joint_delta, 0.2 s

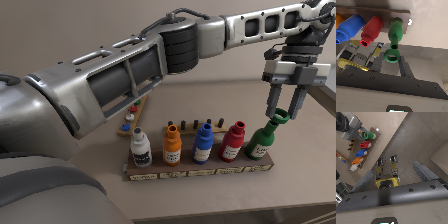R joints 158 26 -125 82 -34 104 -137, 371 -160 1302, 0 0 -100, 0 -100 0, 110. L joints 89 2 -80 45 -74 103 -102, 497 -13 1014, -36 -20 -91, 51 -86 -1, 41. Torso joints 424. Base. Head 36 45. Camera 106 47 1300, 57 42 -71, 59 -81 0

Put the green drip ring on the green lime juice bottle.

R500501500501500500500500 L484495493490490481487490 B500500500 E499500
